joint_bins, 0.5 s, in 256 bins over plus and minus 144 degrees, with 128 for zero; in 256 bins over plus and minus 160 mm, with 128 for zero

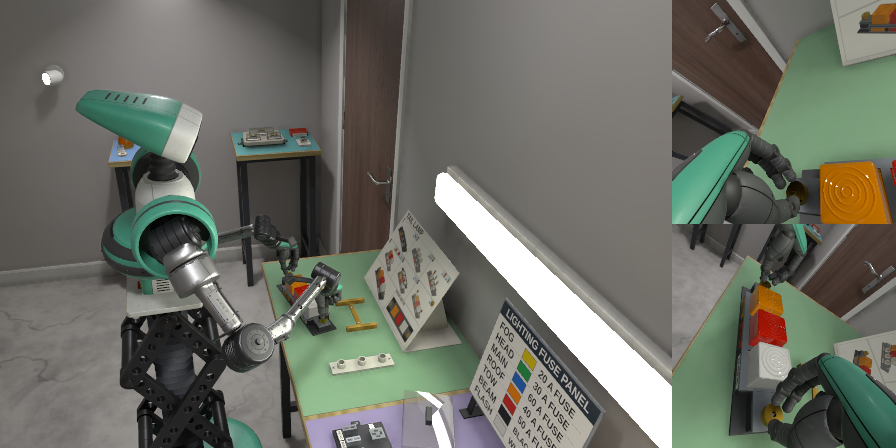R joints 28 39 -45 106 62 -64 -29, 413 -72 66, 0 -2 -100, 33 94 -2, 13, tips 15 33 125, 24 61 125, 6 61 126, -10 40 66, -21 39 59. L joints -6 17 -23 127 -20 -96 61, 369 193 66, 0 -1 -100, -78 -63 1, 13, tips 15 -33 125, 23 -61 125, 7 -61 125, -10 -40 66, -22 -39 59. Torso joints 375. Base. Camera 9 -1458 1124, 27 84 -46, 96 -29 2

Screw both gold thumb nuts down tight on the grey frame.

122 128 130 132 114 132 146 34 128 128 128 128 128 128 128 128 128 128 128 128 128 128 128 125 136 129 130 138 138 121 34 128 128 128 128 128 128 128 128 128 128 128 128 128 128 128 128 128 128 128
